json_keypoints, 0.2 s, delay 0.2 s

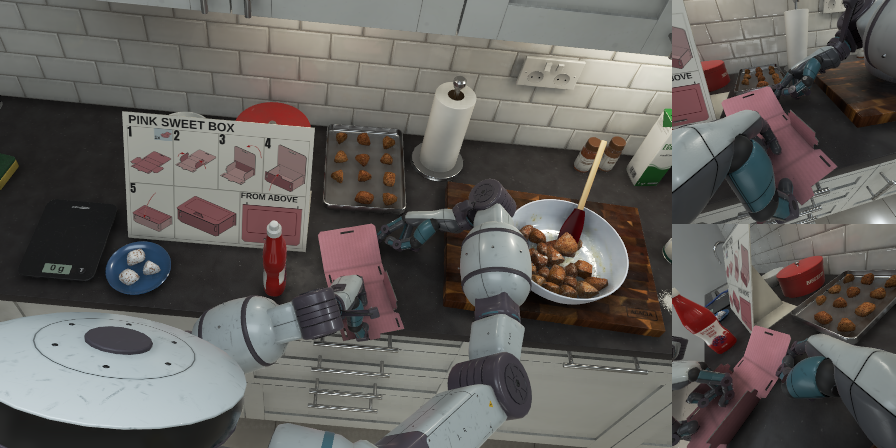R 733 -279 931, -70 32 -64, 58 77 -25, 0, tips 44 96 117, 40 136 150, 8 50 80. L 576 -222 913, 3 -42 -91, -98 -20 6, 26, tips 24 -26 134, 25 -92 135, 8 -54 93. Camera -104 -209 2121, 60 7 -79, 20 -98 7
{"right": {"points": [816.9, -317.2, 1008.3, 727.2, -286.6, 934.0, 738.9, -271.2, 928.9], "thumb": [44.5, 95.8, 116.7], "index": [39.6, 136.0, 149.6], "middle": [7.6, 50.0, 80.1]}, "left": {"points": [571.9, -172.4, 1022.1, 552.9, -226.9, 914.3, 598.2, -217.7, 911.6], "thumb": [23.8, -26.2, 133.6], "index": [24.6, -91.5, 134.9], "middle": [8.5, -54.3, 92.9]}}

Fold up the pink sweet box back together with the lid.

{"right": {"points": [781.2, -324.5, 1015.0, 699.5, -305.0, 928.7, 709.2, -287.8, 925.7], "thumb": [44.3, 95.7, 116.7], "index": [39.7, 135.8, 149.6], "middle": [7.6, 50.0, 79.6]}, "left": {"points": [574.9, -172.2, 1014.2, 552.5, -226.9, 906.9, 601.3, -216.9, 903.2], "thumb": [23.9, -25.9, 134.4], "index": [22.5, -97.6, 138.9], "middle": [8.5, -53.9, 93.5]}}
